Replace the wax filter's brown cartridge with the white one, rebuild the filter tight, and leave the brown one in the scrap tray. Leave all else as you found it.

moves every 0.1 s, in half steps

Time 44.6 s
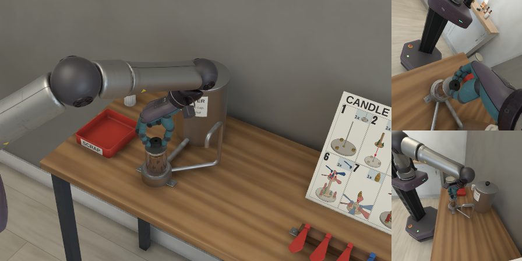C540 R482755535500600500400500502025t515526624i524566625m506566625r490543556l478541551e445674486

hold
hold
Rt500508499i499495499
R499500496500506500500t500504499i500498499m500499499
R499500496500526500500t500499500i500501500m500501500
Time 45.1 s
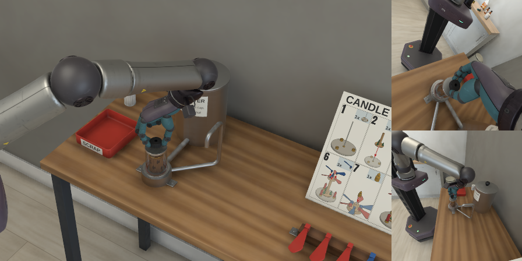C540 R482755535500600500400500504026t515526624i524566626m506567625r490543556l478541551e445674486

R499500496500552500500t500498500i500503500m500503500
R497500497500590500500t501496500i500505500m500504500
R498498499502622499500t501493500i500508500m500507500r500499502l500498502
R498498499502646499500t500495500i500506500r500498506l500498505
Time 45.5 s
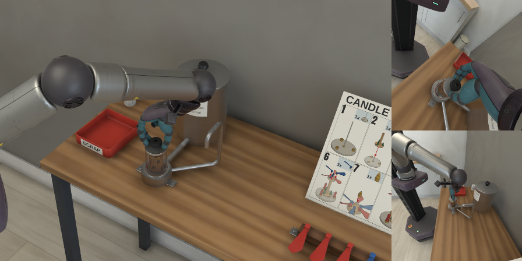C540 R482755535501600499414501550038t516520624i524573626m506573625r490542557l478540552e443670479

R498496499502656499500m500503500r500499504l500499504
R498496499502662501500r500497504l500500502
R498496499502662501500r500498504l501500504
R497498497502662499500
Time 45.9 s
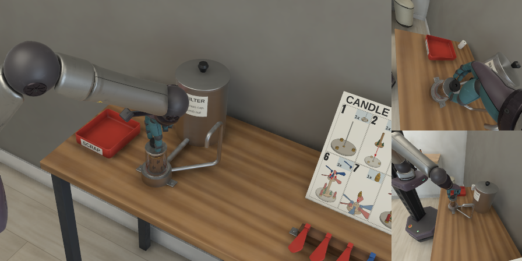C540 R482755535500600500483500599041t515519624i524575626m506575625r490539563l479539557e430656470

R498500494502660499500l501499504
R498498494501646498500r500501502l500500502
R498500494499630498500l500500501
R497498497499616498500
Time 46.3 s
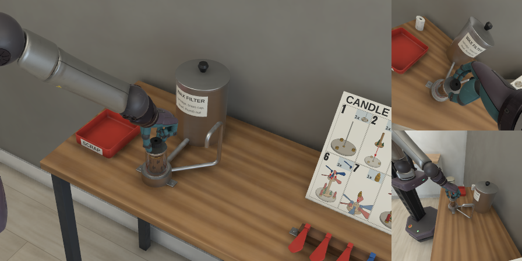C540 R482756534499600499559501581041t515519624i524575626m506575625r490540566l479539560e414645476

R498496499501594498500
R498494501501576498500
R500494500501562498500e445488592
R498496501499556498500
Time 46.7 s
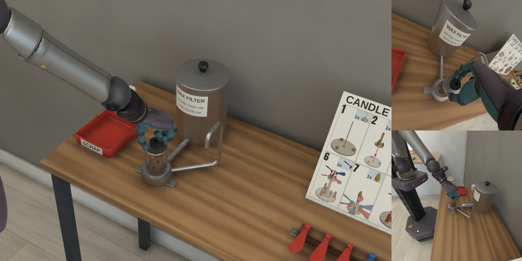C540 R482756534499600500587501549041t515519624i524575626m506575625r490540566l479539560e404641492

R500496500499554498500
R498496501499552498500e441510610
R500496500499556498500
R499496498499560498500e432530621
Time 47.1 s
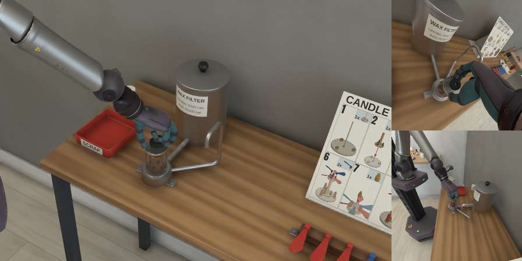C540 R481756534499600500598501521041t515519624i524575626m506575625r490540566l479539560e395642509

R500496500499564498500
R500494500499566498500e430552623
R500494500499574498500
R502494499499600498500
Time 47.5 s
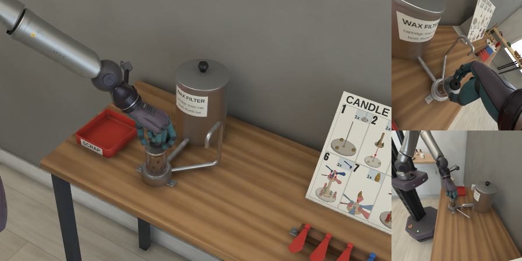C540 R481756534499600500599501483041t515519624i524575626m506575625r490540566l479539560e385649529

R502494499499628498500
R501494502499646496500
R499494502499656496500
R498498501499660498500
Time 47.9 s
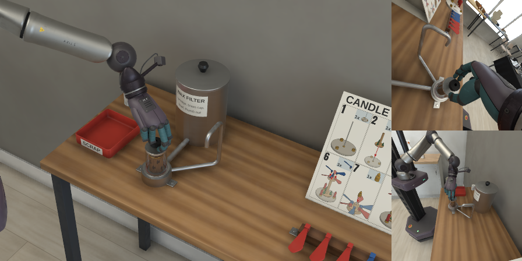C540 R482755535500600501557500418041t515519624i524575626m506575625r490540566l479539560e378672553

R499500498500662500500
R499504496501662502500
R499502496501656502500
R498502494501634504500
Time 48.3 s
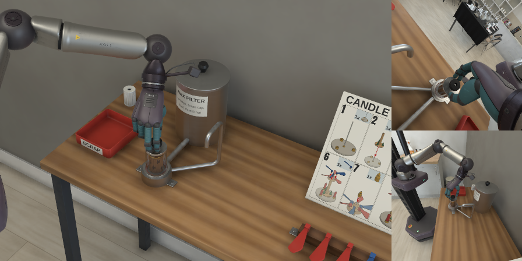C540 R482755535502600500474501403041t515519624i524575626m506575625r490540566l479539560e396689558

R498500494501606504500
R498500494501566504500
hold
R499500496
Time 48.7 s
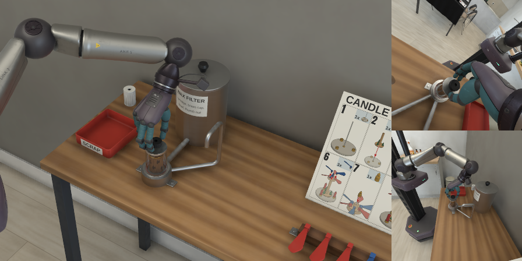C540 R482755535501600499441500419041t515519624i524575626m506575625r490540566l479539560e408692555

hold
R499500496502502501500
hold
Rt500505500i500494500m500496500
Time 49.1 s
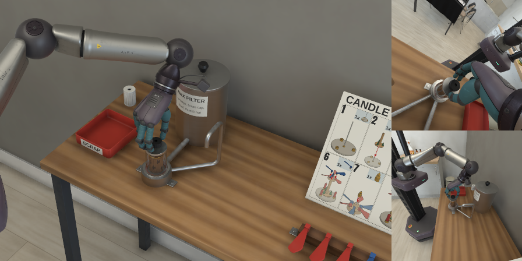C540 R482755535500600500440500420041t515519624i524575626m506574625r490540566l479539560e409692554

hold
R499500498500498500500t500505500i500494500m500496500
R499500498500496500500t500504500i500494500m500496500
Rt500504500i500494500m500496500
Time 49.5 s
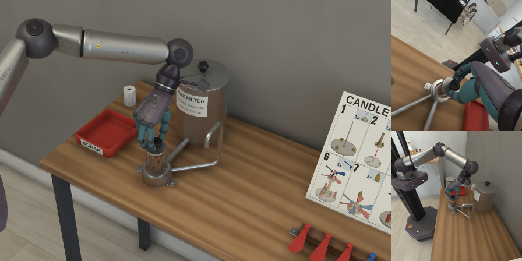C540 R482755535500600500441500419029t515525624i524567626m506569625r490540566l479539560e409692554

R499498498500496500500t500504500i500496500m500496500
R499498498500492500500t500499500i500499499m500496500
R499498498500474500500m500495500
R499498498500448500500t500505499i499494499m500499500
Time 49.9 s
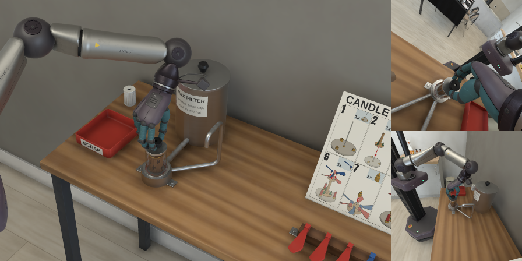C540 R482755535500600500447500415027t516524625i524567625m506566626r490540566l479539560e408692555

R499498498500410500500t500511498i499492499m500497499r500500498l500500498e415478523
R499498498500376500500t500515496i499490498m500495497r500500497
R498498499500352500500l501500497
R498498499499342498500t501513497r500500497
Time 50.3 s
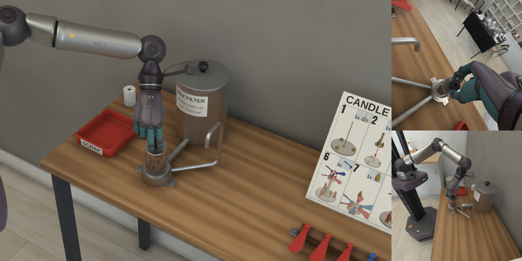C540 R482755535500600501510501401024t515527624i525566626m506566625r490540563l479539557e393686558

R498498499499338498500r500500497l501501497
R497498497498338499500
R497498497498338499500r500500497l500500498
R495500497499344498500t502513497l500500498
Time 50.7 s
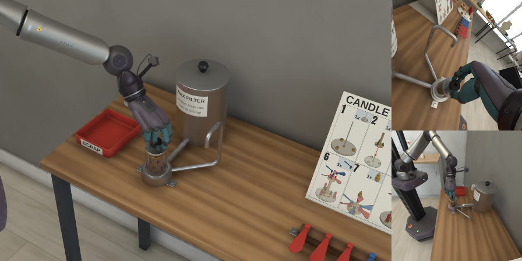C540 R482755535498600501583502445024t515526624i525565626m506565624r491540560l479540554e379667549

R495500497499368496500m500495499r500501497l500500498
R496498499501396496500
R496498499501418496500m500496499l500501498e559424369
R496498499501428498500t500513497r499501499
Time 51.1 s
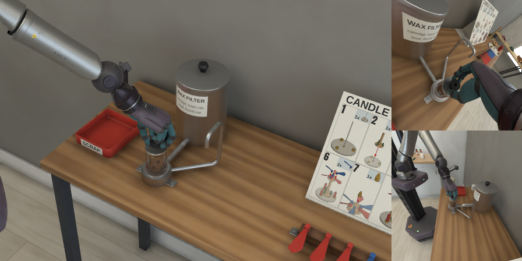C540 R482755535499600500600501500024t516526624i525565626m506565625r491541557l479541552e387648525

R496500499499432498500e566454372
R495498497499436498500
R495498497500442500500i498490497r500501499l500501499e562478379
R495498497502444499500e559486384
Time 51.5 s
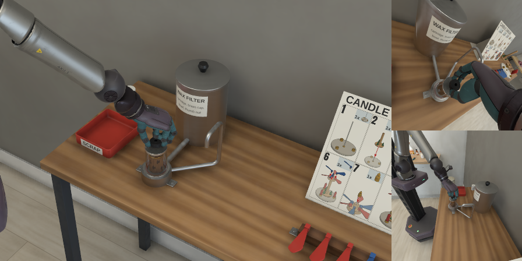C540 R482755535500600499594501534024t516527624i525566626m506566625r490542556l478542551e397641505

R497498497502446499500
R497498497502446499500
R497500497500440500500e552508405
R497500497500424500500e559518405
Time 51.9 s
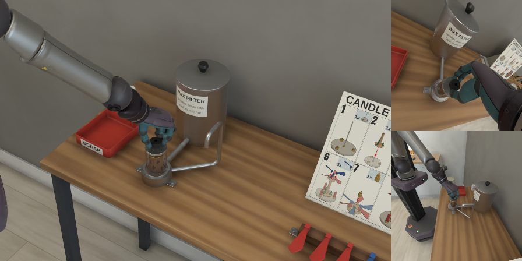C540 R482755535500600499579501561024t515527624i525566626m506566625r490542556l478542551e405641489

R497498497502408499500
R497498497502392501500
R498498499502372501500
R498498499502354501500
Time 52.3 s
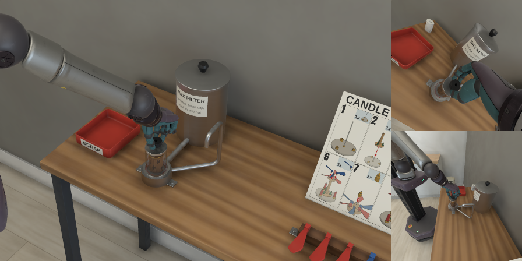C540 R482755535500600499530501595024t515527624i524565626m506566625r490542556l478542551e416646476

R497498497502344501500
R499498496502342501500
R498500494501340502500
R498500494501340502500
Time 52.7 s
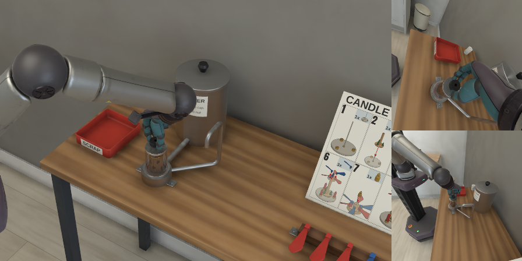C540 R482755535501600500445500584024t515526625i524565625m506566625r490542556l478542551e433659472

R499500496499340502500t503514497r500501500
R499498496499350502500
R499498498498374501500
R499496498498406501500
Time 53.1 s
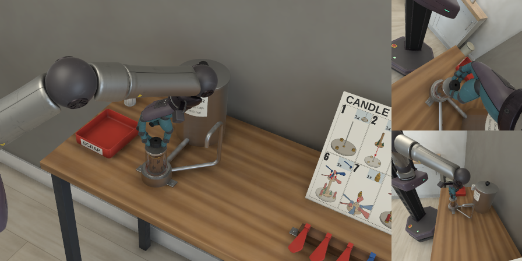C540 R482755535501600501402500520024t515526625i524565626m506566625r490543556l478542551e444672481

R499494498498444501500
R499492498498472501500
hold
hold
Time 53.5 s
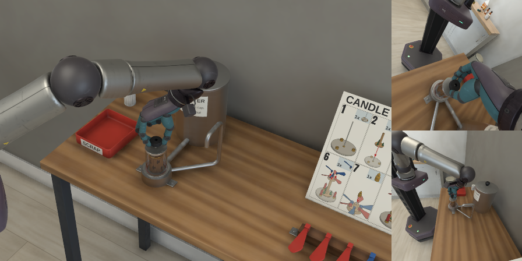C540 R482754535500600500400500502024t515526625i524565626m506566625r490543556l478542551e445674486

hold
R498480499
R499462496500506500500
R502448491502528499500t504513497m500496499
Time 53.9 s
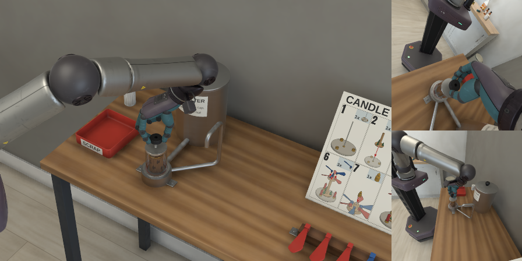C540 R482751535500600500400500503024t515526625i525565626m506566625r490543556l478542551e445673486

R506448484502556499500
R510464476500586500500
R514486469500610500500
R518502466501624502500
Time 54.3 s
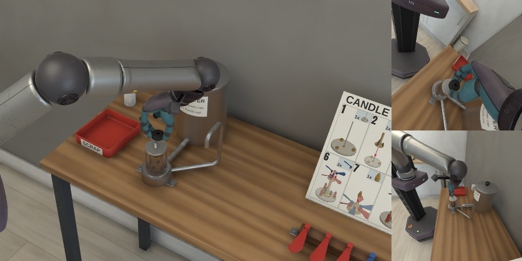C540 R484746531501600499412501548024t517526625i525565626m506565625r490543556l478542551e441667478

R519510464502630501500t501513497m500498500
R517512464502632499500
R517514464502632499500m500498499
R517514464502632499500e419434477
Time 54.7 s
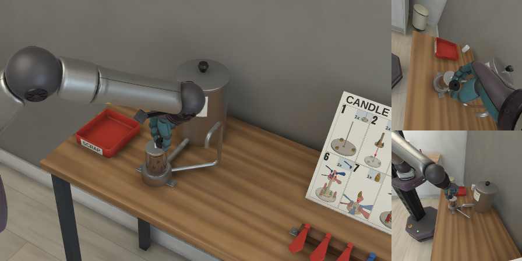C540 R487748526500600500466500594024t516526625i525565626m506566625r490543556l478542551e431658468

R517516464502632499500
R519516464500632500500
R518516462500634500500
R517516462499634498500
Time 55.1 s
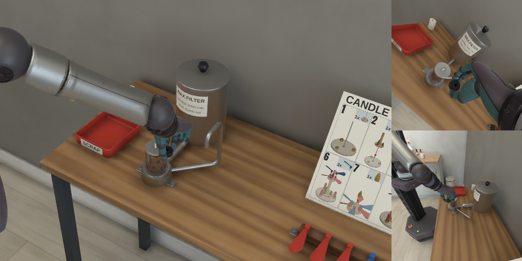C540 R490751520499600500538500592024t516526625i525565626m506566625r490543556l478542551e418648468

R515518465499630498500
R512518470499616498500
R511518474499600498500
R511518478499588498500e472486595
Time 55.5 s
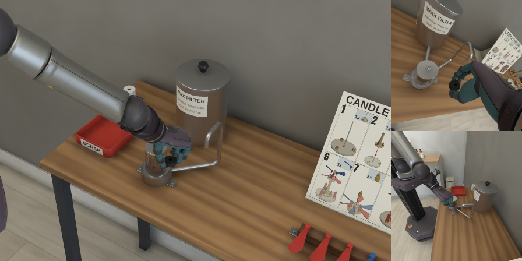C540 R493754515499600500586501551024t516526625i525565626m506566625r490543556l478542551e410643478

R508518483499578498500e476496608
R506518486499572498500e476504623
R507520488499568498500e476516637
R507522488498568499500e475528650
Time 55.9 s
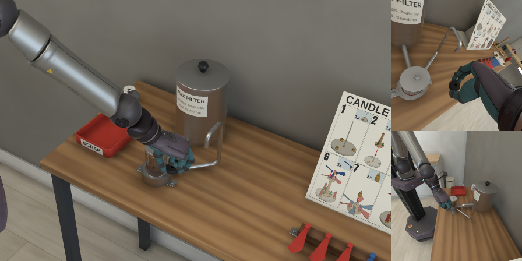C540 R494758513499600501599501513024t516526625i525565626m506566625r490543556l478542551e407643496

R509526487498574499500e475548671
R508532485498584499500e470574691
R510538483497594497500e470606706
R512544482495606497500
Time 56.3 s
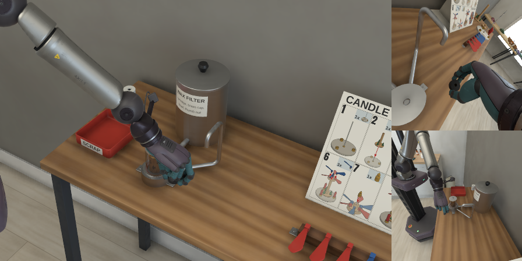C540 R495765510498600502594502466024t516526625i525565626m506566625r490543556l478542551e404652523

R514554482495610497500
R511572487497598497500
R508584490498574499500
R504580493498546499500
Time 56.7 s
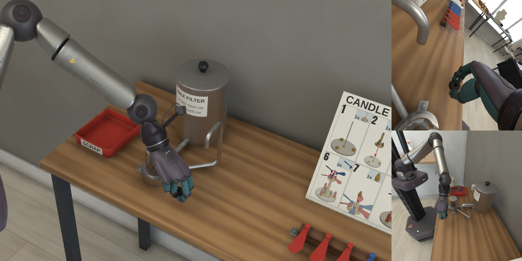C540 R497776508500600500565500424024t516526625i525565626m506566625r490543556l478542551e404677549

R500564494t501512497
R499544496
R497528497
R499516496
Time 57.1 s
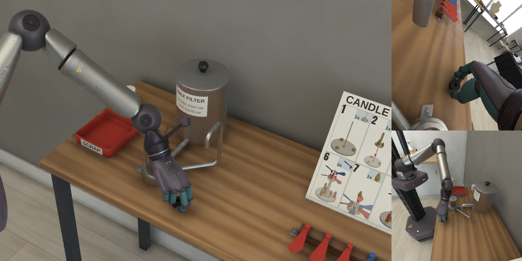C540 R497783508500600500560500420024t515526625i525565626m506566625r490543556l478542551e406686553

hold
R499502498
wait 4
Rt501506499i499496499m500499500
R499500498502498499500t500499500i500501500m500501500
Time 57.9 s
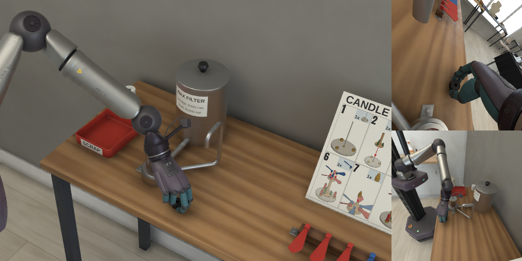C540 R497784508500600500560500420025t515526625i525565626m506566625r490543556l478542551e407686553

Rt500497500i500502500m500502500
R499498498500498500500t500496500i500504500m500504500
R499482498t500489500i500512500m500512500r500499502l500499502
R498462499500500500500t500479500i499523500m500522500r500497504l500499503
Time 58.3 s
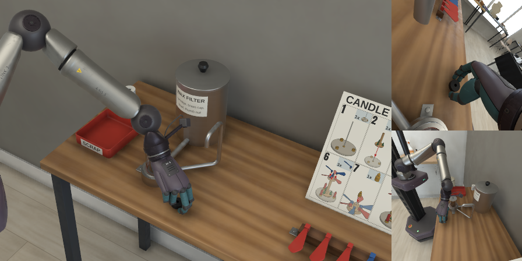C540 R497783508500600500561500421041t515518625i525574626m506575625r490542557l478541552e406686553

R491434498501502498500t500481500i499521500m500520500r500498506l501498506
R481412499503504497500r500499503l500499503
R465398501505506495500r500500502
R448394506506508490500r500500502l500500502
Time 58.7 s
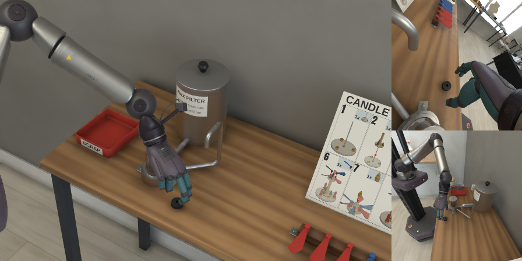C540 R495771508502600501560500420074t515502625i524591626m506591625r490541561l478540555e400678551

R436396516508512485500m500501500
R427402528511514480500r500500502
R424416548516520475500r500500502l500500502
R425432566520524467500r500500502
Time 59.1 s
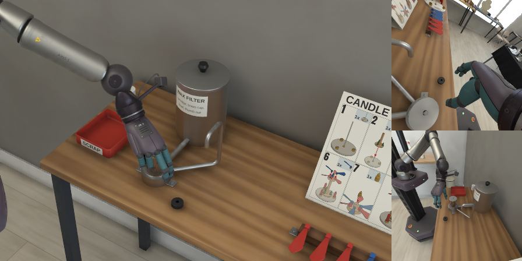C540 R483754514514599507552498415075t515502625i524592626m506592625r490540564l478540558e382670551

R430458584523528463500r500500502e357542529
R441482593524530458500e366570535
R463514585520526466500l501499501e405582539
R488540568516518475500e449578535
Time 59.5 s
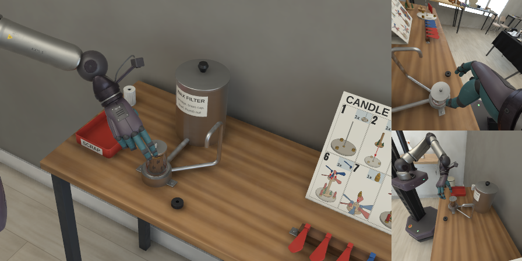C540 R476751529536592514538499408075t515502625i524592626m506592625r490540566l479539559e361678556

R510556545510510485500e492566531
R522564527e518552526
R525560514e527538522
R521554509
